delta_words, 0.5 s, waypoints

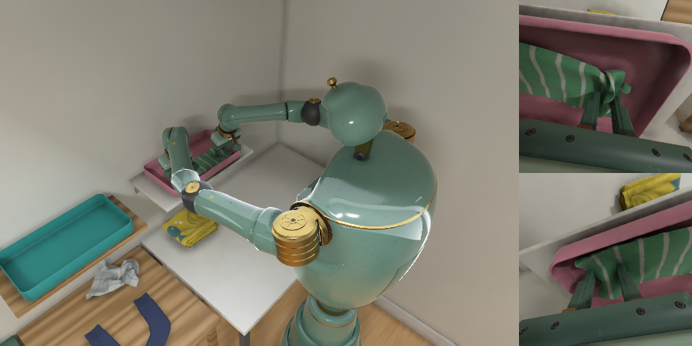R -135 985 1212, -21 95 23, -74 0 -67, 36. L -298 983 1080, -18 95 26, -75 3 -66, 19. Base. Camera 2106, 1 67 74, 100 -1 0

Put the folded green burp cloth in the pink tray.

R down 2 away 1 tipaway 0 open 1 L left 1 down 3 tipaway 0 B500500500
